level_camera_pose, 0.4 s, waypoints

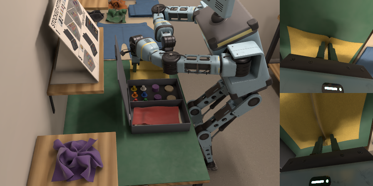R 197 1112 1456, -1 100 0, -3 0 100, 25. L 4 1112 1450, -4 100 0, -3 0 100, 12. Base. Camera 1126, 2 67 74, 100 -3 0
R549778614499600500497500600025 L501778612496600500497500600012 B500500500

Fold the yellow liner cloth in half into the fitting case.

R549779614499600500497500600020 L501778612496600500497500600007
